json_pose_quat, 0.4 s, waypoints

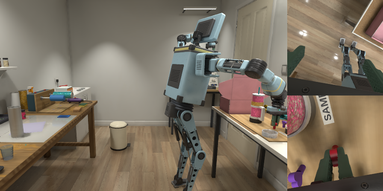R 365 -531 44, -1 -1 -100, -96 26 1, 11. L 388 334 537, 0 0 -100, 0 -100 0, 110. Base. Camera -811 -1513 472, 24 95 -18, 97 -24 0
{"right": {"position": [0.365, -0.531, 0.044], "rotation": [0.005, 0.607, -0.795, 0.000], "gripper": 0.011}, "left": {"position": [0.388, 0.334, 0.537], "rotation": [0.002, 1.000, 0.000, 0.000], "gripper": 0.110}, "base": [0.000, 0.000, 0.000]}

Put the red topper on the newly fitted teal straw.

{"right": {"position": [0.366, -0.509, 0.195], "gripper": 0.007}, "left": {"position": [0.389, 0.334, 0.537]}}
